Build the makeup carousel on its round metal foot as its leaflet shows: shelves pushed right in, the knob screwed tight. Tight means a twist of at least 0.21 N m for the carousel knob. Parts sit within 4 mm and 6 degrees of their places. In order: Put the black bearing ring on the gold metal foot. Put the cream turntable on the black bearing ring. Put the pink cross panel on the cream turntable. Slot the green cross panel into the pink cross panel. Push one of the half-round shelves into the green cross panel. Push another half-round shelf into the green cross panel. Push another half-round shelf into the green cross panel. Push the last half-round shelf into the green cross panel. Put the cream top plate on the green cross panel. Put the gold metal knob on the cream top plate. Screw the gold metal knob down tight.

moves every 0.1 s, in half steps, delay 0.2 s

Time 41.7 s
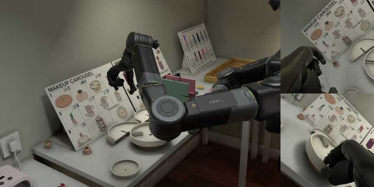C522 R517675553466591523420459543000t515539624i521554625m503551625r488553622l472550609e593631599 L478612534500600500574500433039t515491615i515416617m506457574r490460566l479461560e512599449

R500500500496500497500
R500502498498500498500
R502502500
R504502501500500502500
R504502501501500504500
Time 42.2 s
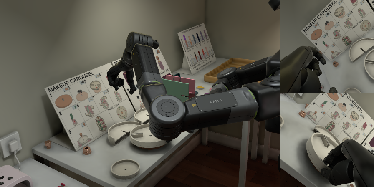C522 R517676553469593521419463545000t515539624i521554625m503551625r488553622l472550609e594631599 L478612534500600500574500433039t515491615i515416617m506457574r490460566l479461560e512599449

R502500498505500507500
R502498498507500507500
hold
hold
R504496501
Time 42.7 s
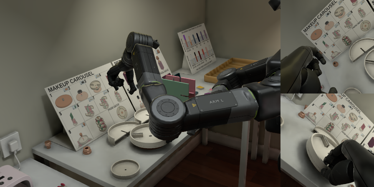C522 R517677553466591524420459544000t515539624i521554625m503551625r488553622l472550609e594632598 L478612534500600500574500433039t515491615i515416617m506457574r490460566l479461560e512599449

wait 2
R502498500t498515494i499488495m501496498r500498499
Rt501500500i500499500m500499500r500499500
Rt500499500i500501500m500501500r500501500l500501500
R504498501t500499500i500501500m500502500r500502500l500502500
Rt499499499i500502499m500502499r500503500l500503500
Rt499498500i500502500m500503500r500503500l500504500
Rt499491500i500508499m500510500r500509500l499511500
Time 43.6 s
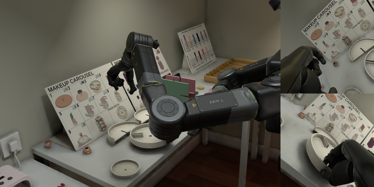C522 R517677553466591524420459543003t516537624i521557626m503553625r488556622l472552609e594632598 L478612534500600500574500433039t515491615i515416617m506457574r490460566l479461560e512599449

Rt499483500i500514499m500515500r500511499l500518500
Rt500488500i500511500m501513500
Rt500495500r500507500l501510500
hold
hold
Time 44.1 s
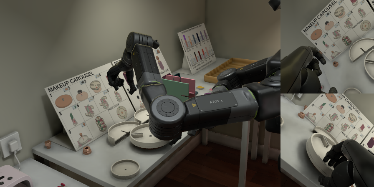C522 R517677553466591524420459543032t515523624i521570625m504569625r488568621l472571609e594632598 L478612534500600500574500433039t515491615i515416617m506457574r490460566l479461560e512599449

R504490499
R509478495e496488503
R515460490e493480505
R524442487e491476505
R524444487e491480505
